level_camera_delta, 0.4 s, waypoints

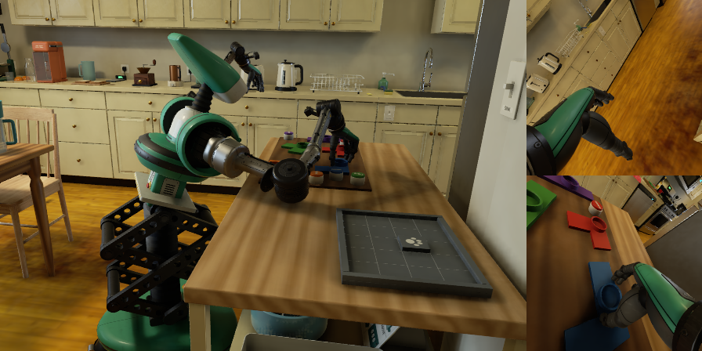R 281 389 1353, 0 100 -1, 75 0 66, 69, tips 15 5 124, 23 89 126, 7 88 125, -10 40 66, -21 39 60. L -39 227 2006, 0 100 0, -65 0 -76, 96, tips 15 12 123, 21 -106 124, 4 -106 125, -12 -107 122, -28 -104 102. Base. Camera 1284, 1 32 95, 100 -2 0

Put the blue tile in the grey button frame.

R500500500501500500465t500512500i500482500m500486500r500500500l500500500 L499500500 B500500501
